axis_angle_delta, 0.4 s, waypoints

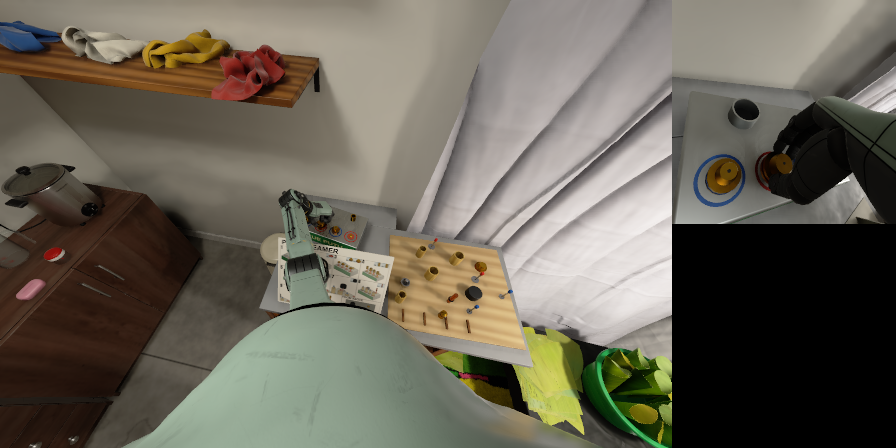R 758 42 892, 0 0 -100, 45 -89 1, 30, tips 17 31 149, 32 80 150, 8 81 149, -13 52 68. Base. Camera 104 30 1747, 60 -6 -80, -7 -100 2

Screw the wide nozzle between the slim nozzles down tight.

position: -0.1 0.0 -0.1; rotation: 0.00 0.00 1.00 25.2; gripper: 4.2; thumb: 0.1 -0.5 0.0; index: -0.1 0.7 0.0; middle: 0.0 0.8 0.1; ring: 0.0 -0.2 0.7
base: 0.0 0.0 0.0
